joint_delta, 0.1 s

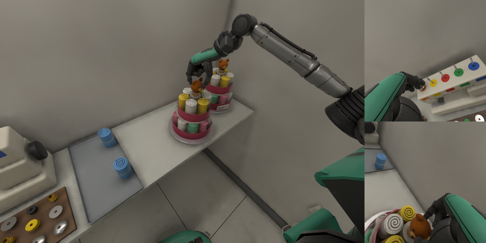R joints 79 65 -56 96 93 -72 -14, 551 -275 246, 0 1 -100, 75 66 0, 21, tips 15 22 124, 15 72 125, 6 44 71, -10 41 63, -21 40 57. L joints 114 105 -71 133 79 -97 54, 353 418 340, 1 0 -100, -86 -51 -1, 96, tips 15 12 123, 21 -106 124, 4 -106 125, -13 -107 122, -28 -104 102. Torso joints 238. Base. Head -22 38. Camera 137 -32 512, 64 -30 -71, -37 -93 5

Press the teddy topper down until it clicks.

R528503478498511499502496t500503500i500498500m500500500r500500500l500500500 L501499502499501498500500 T499 B500500500
